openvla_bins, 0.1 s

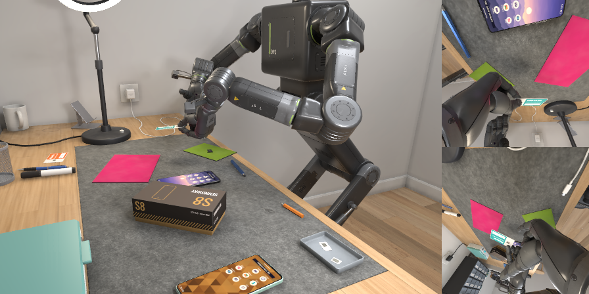R -124 -124 1087, -24 35 -91, 3 94 35, 72, tips 15 -12 123, 15 105 123, 6 44 74, -10 40 66, -22 40 59. L -118 -61 1013, -72 -1 70, -32 -89 -33, 0, tips 16 -42 124, 19 -51 126, 6 -45 63, -10 -43 56, -22 -41 51. Camera 377, 1 -95 -32

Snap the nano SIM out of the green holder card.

128 128 128 128 128 128 191 128 128 128 128 128 128 128 128 128 128 128 128 128 128 128 128 128 128 128 128 128 1 128 128 128 128 128 128 128 128 128 128 128 128 128 128 128
